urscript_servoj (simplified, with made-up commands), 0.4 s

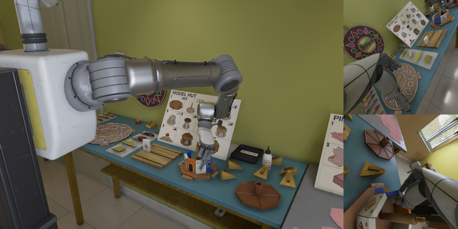R joints 78 48 -116 68 -64 87 -21, 526 -307 73, -19 23 -95, -76 -64 0, 2, tips 16 37 134, 17 62 136, 7 48 68, -11 46 60. L joints 99 101 -134 130 59 -15 28, 498 403 222, 0 0 -100, -82 57 0, 104, tips 9 10 133, 25 -112 135, 6 -113 135, -11 -113 131. Torso joints 771. Base. Camera -396 -705 650, 81 48 -33, 50 -86 -3
right: servoj([1.3628, 0.8373, -2.0183, 1.1854, -1.1127, 1.5182, -0.3657])
right: rq_move(251)
right: set_thumb([0.016, 0.037, 0.134])
right: set_index([0.017, 0.062, 0.136])
right: set_middle([0.007, 0.048, 0.068])
right: set_ring([-0.011, 0.046, 0.060])
left: servoj([1.7311, 1.7572, -2.3421, 2.2658, 1.0259, -0.2550, 0.4900])
left: rq_move(0)
left: set_thumb([0.009, 0.010, 0.133])
left: set_index([0.025, -0.112, 0.135])
left: set_middle([0.006, -0.113, 0.135])
left: set_ring([-0.011, -0.113, 0.131])
set_torso([0.771])
set_base([0.000, 0.000, 0.0000])

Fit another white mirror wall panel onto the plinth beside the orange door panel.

right: servoj([1.3617, 0.8372, -2.0187, 1.1863, -1.1139, 1.5156, -0.3652])
right: rq_move(225)
right: set_thumb([0.015, 0.030, 0.134])
right: set_index([0.017, 0.072, 0.135])
right: set_middle([0.007, 0.045, 0.073])
right: set_ring([-0.011, 0.044, 0.066])
left: servoj([1.7303, 1.7581, -2.3421, 2.2665, 1.0239, -0.2548, 0.4909])
